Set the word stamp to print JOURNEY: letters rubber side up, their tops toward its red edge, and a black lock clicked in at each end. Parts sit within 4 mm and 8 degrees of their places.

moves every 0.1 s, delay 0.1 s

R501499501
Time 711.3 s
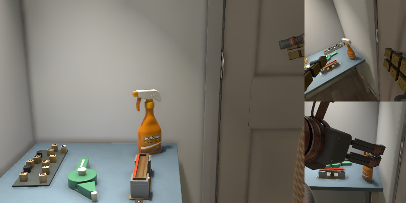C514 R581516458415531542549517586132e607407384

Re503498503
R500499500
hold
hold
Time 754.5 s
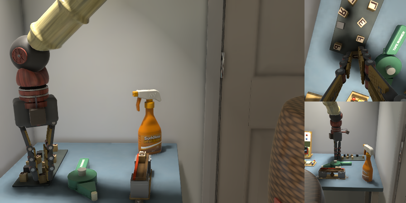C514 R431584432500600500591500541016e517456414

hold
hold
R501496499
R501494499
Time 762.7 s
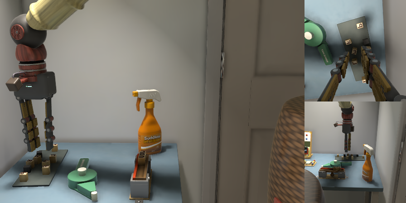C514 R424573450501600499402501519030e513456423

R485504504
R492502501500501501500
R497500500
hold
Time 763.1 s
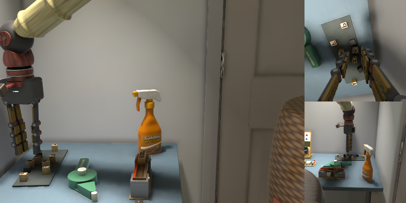C514 R417576452500600500402501521030e508464424

hold
Re500509499
hold
hold
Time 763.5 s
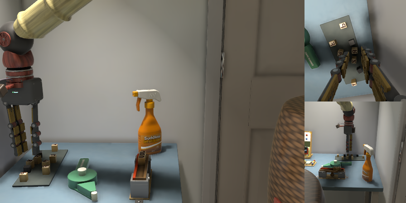C514 R416576452500600500402500521030e508464424

R501502499
R501507499500501500500
R502512499
R502514499
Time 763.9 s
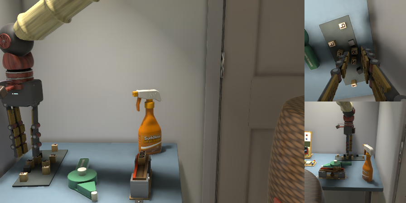C514 R416578452500600500402500521030e508466424

R502512499
R501506499
R501501499
hold
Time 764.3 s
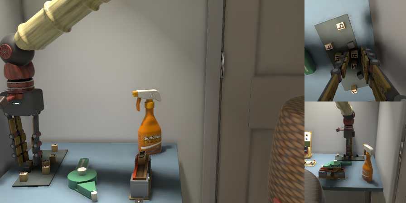C514 R416583452500600500402500522030e507469425

R502498500501500500470
hold
R501498499
hold
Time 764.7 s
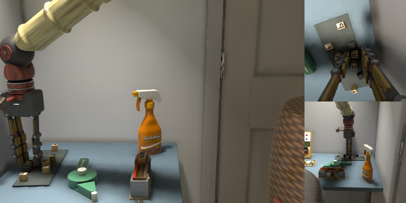C514 R416584452500600500402500522030e507469424

hold
hold
hold
hold
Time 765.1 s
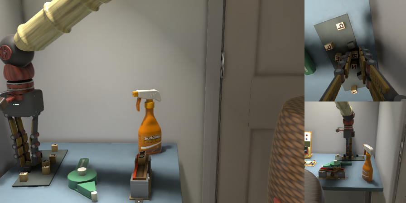C514 R416584452500600500402500522016e507469424

hold
hold
hold
hold
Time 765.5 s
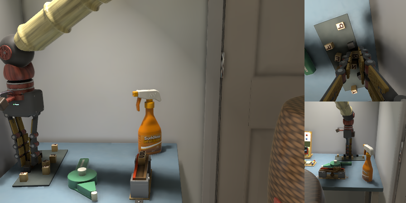C514 R416584452500600500402500522015e507469424

R501494499
R501489499
R501480499
R503473499
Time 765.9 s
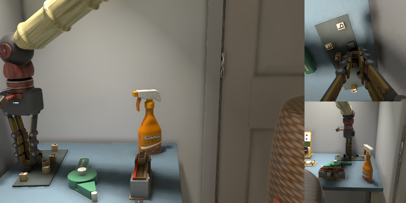C514 R416582452500600500402500522015e508468424

R507468498500497500500e505485498
R513468496499493500500e510482497
R522473493499485500500
R531480491500476500500
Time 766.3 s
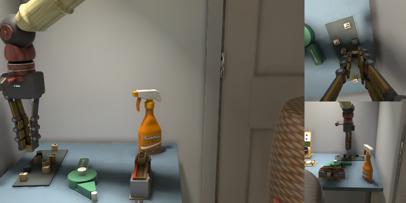C514 R419570451500600500401500517015e512459423

R539488489500465499500
R542492488500456499500
R544496487499450499500
R544497487499447499500
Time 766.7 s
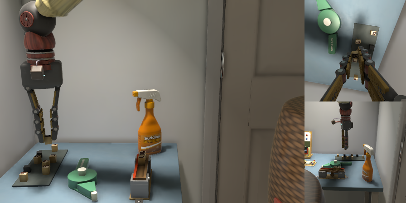C514 R434565447499600501405499468015e522445420

R544498487500446499500
R544498487501445498500
R544499487502445498500
R543498487503445499500
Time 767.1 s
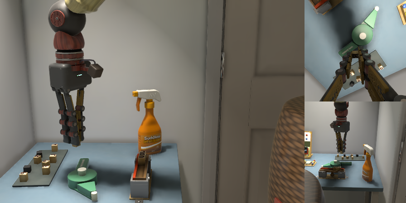C514 R453565441500600501456501410015e534434416

R544499487504445500500
R544499488504445500500
R542499488504445501500
R539499488503446502500
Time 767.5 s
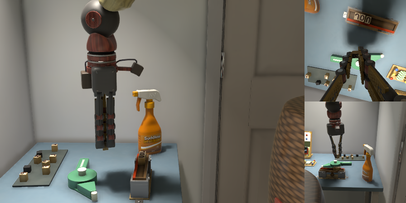C514 R471565436496600506536507407015e547425411

R535501489503449502500
R530502491502452502500
R524502492501459503500
R519502494501466503500
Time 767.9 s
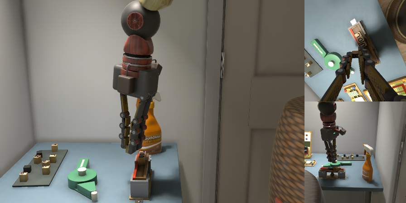C514 R486566432488599506590514458015e559419408

R514502496501476502500
R508501498500485501500
R503499499500493501500
hold
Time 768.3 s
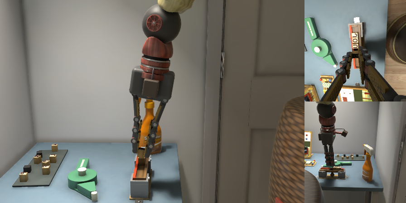C514 R492568430483598501598517494015e564418408

hold
hold
R501503500
R501507500
R502509500
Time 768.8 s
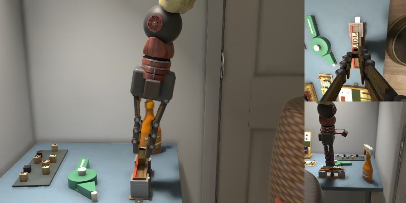C514 R492568430482598501598518495015e564418408

R501507500
R500504500
R499502500
R500501500
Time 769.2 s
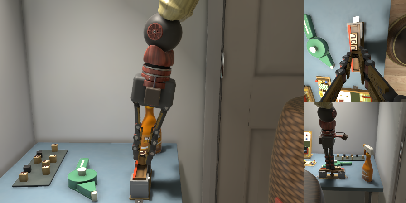C514 R492572430483598501598517495015e562420409

R501501500
R503501500
R504501500500500499500
R501500501499500493500
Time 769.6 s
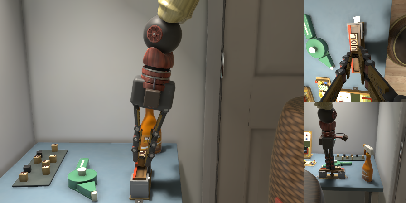C514 R492573430482598501598518495015e561421409

R500501502499500487500
R499503503500500488500
R500503502500500492500
R501500501500500496500
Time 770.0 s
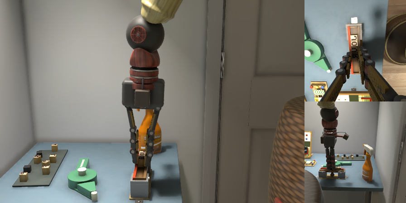C514 R491574431496600500600504495015e554422411

hold
R502500500
hold
R502500500500500500510
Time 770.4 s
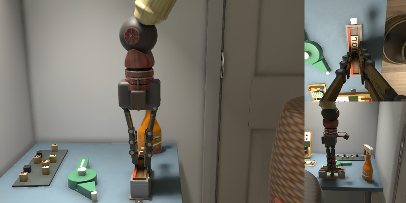C514 R491574431500600500600500495015e552423411

R502500500500500500508
hold
hold
hold
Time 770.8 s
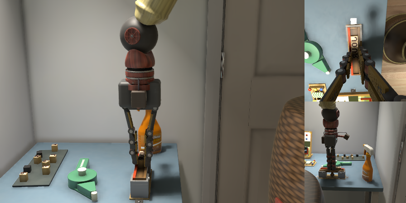C514 R491575431499600500600501495017e552423412

hold
R500497499
R500493499
R500487499
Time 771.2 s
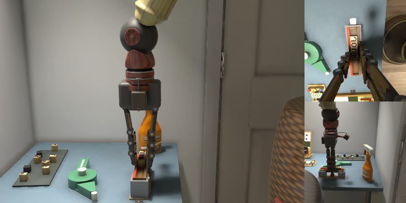C514 R491575431500600500600500495023e552423412

R499479500
R496475501500501500507
R488481505500505500500
R479490508500511499500
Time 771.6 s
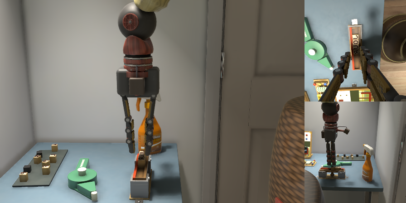C514 R490566431499600500600501494023e555419410

R467497513500518499500
R458499516500525500500
R455501518500530501500
R453501519501534501500
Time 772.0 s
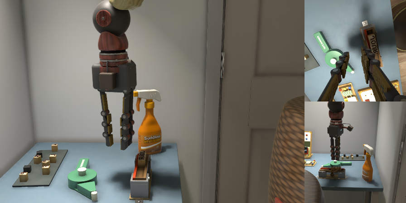C514 R474566437501600500593499464030e547423414

R452501519501536501500
R452502519501536501500
R453504518501536501500
R453505518501536501500
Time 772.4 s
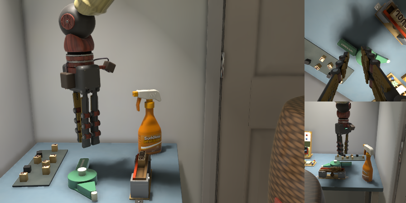C514 R453567446501600500563499422030e533432419

R453507518501536501500
R454508518501537501500
R458510517501536501500
R463510515501535501500
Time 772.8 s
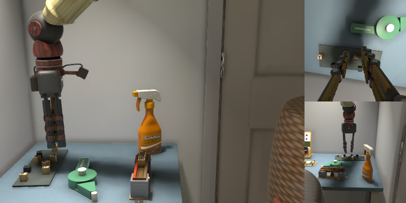C514 R433571454501600500513500401030e519446424

R471509511501531501500
R478507508501525502500
R486505505501517502500
R492502503500510501500
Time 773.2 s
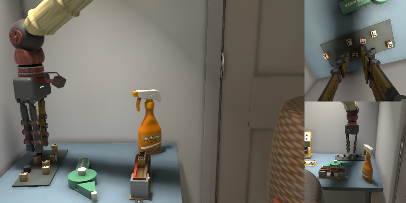C514 R422575458501600500475500403030e511459427

R497500501500505501500
Re500517500
hold
hold
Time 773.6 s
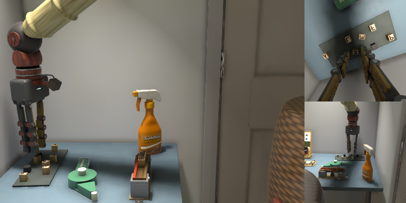C514 R419576459500600500465500406030e509463428

R500502500500499500500
R501507499
R501512499500499500500
R501513499
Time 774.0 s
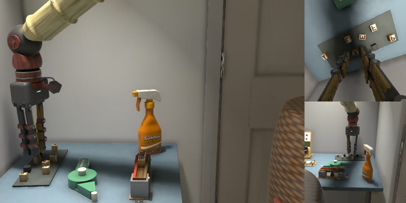C514 R419579459500600500466500406030e509465428

R502511499
R501506499
Re500512499
hold
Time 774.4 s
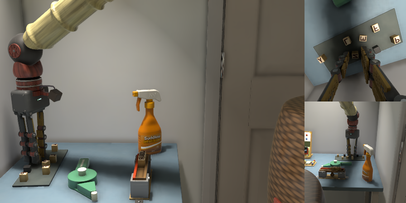C514 R419584459500600500466500406030e508468428

hold
R501498500501500500470
hold
hold
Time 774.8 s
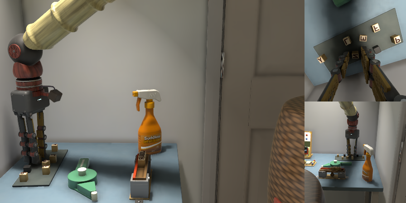C514 R419584459500600500466500406030e509468428

hold
hold
hold
hold
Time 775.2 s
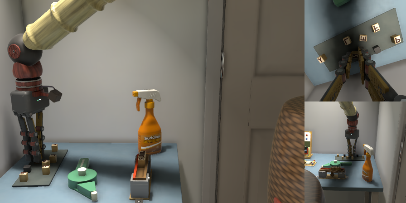C514 R419584459500600501466501406016e508468428

hold
hold
hold
hold
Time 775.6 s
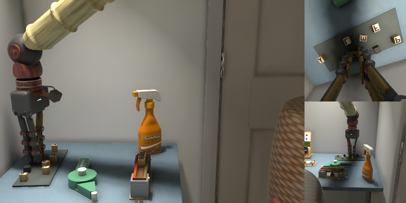C514 R419584459500600501466501406015e508468428

hold
R502493499
R502486499
R502474499
R504465498
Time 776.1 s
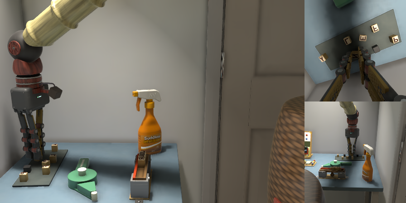C514 R419580459500600501466501406015e509467428

R512464495499503500500e509479496
R521469490499506500500e515476494
R533478485500511500500
R542485480500516499500
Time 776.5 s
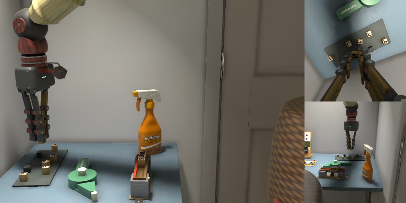C514 R424568457499600500462500407015e515455426

R548493478500521499500
R548496478500524499500
R548498478500525499500
R548498477501524498500
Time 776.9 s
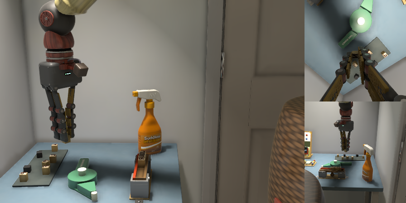C514 R445565447499600501434500425015e528440420

R549499477502524496500
R549499478502525495500
R548499478502525495500
R547499479502525495500
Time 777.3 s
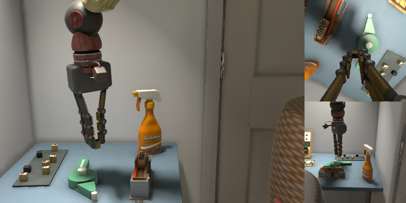C514 R463565439503600502413504450015e539430414

R544500480502525494500
R539501482501524494500
R532502486500521494500
R524503489500517495500
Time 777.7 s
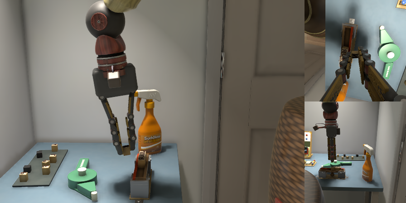C514 R483566430512599502401512489015e547425410

R516503492500512496500
R511502495500507497500
hold
R502498499500501500500
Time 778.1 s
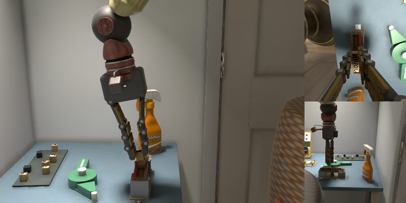C514 R490568427517598500402517504015e548425409

hold
hold
R500503500
R500508500
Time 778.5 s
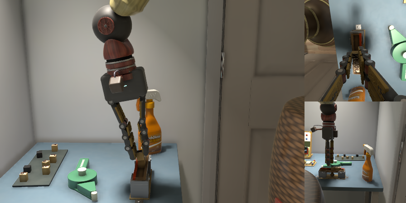C514 R490568427517599500402517505015e548425409

R501509499
R502507499
R502504500
R502502500
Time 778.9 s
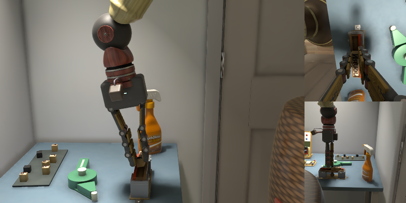C514 R490572427517598500402517505015e546427410

R501501500
R501501499
R499501499
R499500500500500501500
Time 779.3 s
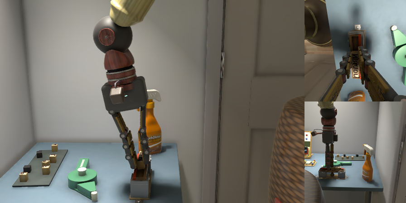C514 R490573427517599500402517505015e545427410

R501500502500500507500
R503500503500500513500
R503500503501500513500
R503501503501500508500
